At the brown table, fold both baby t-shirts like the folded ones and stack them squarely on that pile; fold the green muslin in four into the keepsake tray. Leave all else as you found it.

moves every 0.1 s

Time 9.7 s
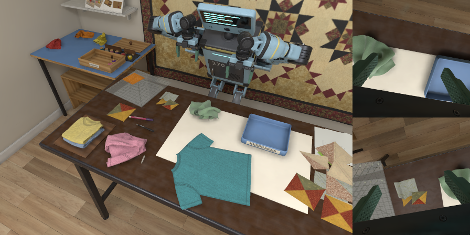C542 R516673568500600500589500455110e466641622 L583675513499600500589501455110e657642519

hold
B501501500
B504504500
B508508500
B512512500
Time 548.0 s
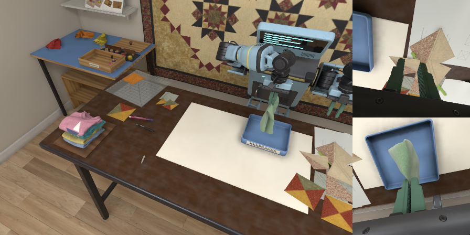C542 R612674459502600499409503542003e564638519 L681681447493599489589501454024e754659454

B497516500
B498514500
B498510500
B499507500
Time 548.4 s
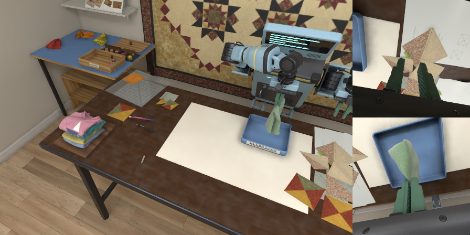C542 R618674457502600499409503542003e570638517 L687681445493599489589501454024e760659452

hold
hold
hold
hold
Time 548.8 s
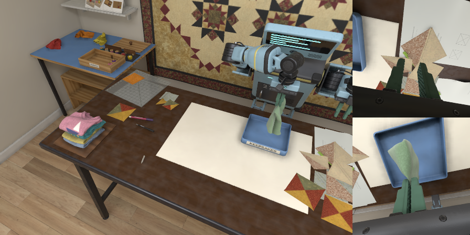C542 R618674457503600499409503542003e571638517 L687681445493599489589501454024e760659452

hold
hold
hold
hold
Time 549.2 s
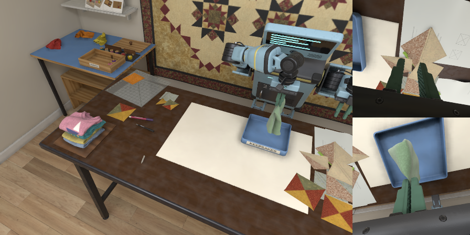C542 R618674457503600499409503542003e571638517 L687681445493599489589501454024e760659452

hold
hold
hold
hold
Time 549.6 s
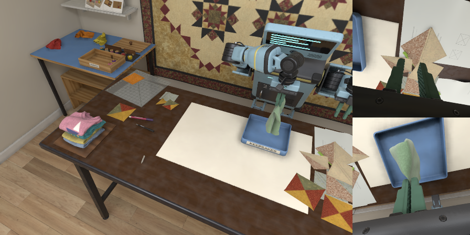C542 R619674457503600499409503542003e571638517 L687681445493599489589501454024e760659452

hold
hold
hold
hold
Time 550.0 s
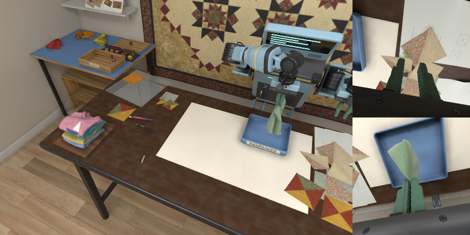C542 R619674457503600499409503542003e571638517 L687681445493599489589501454024e760659452

hold
hold
hold
R501500500
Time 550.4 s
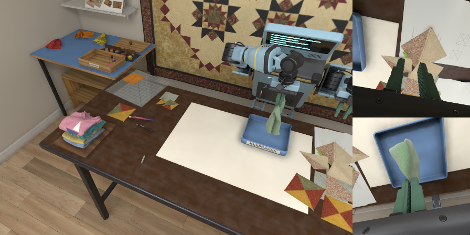C542 R619674457503600499409503542003e571638517 L687681445493599489589501454024e760659452

R505500498499500498500
R509500495498500497500
R512500493498500496500
R515501492498500495500
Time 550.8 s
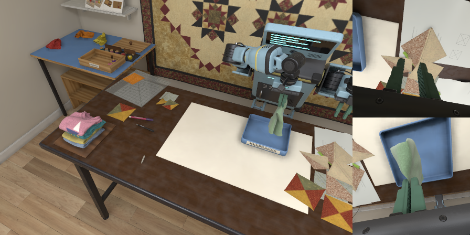C542 R622674456507600497410507542003e572638515 L687681445493599489589501454024e760659452

R517501492497501494500
R518501491497501494500
R519501491497500493500
R520502490496500492500
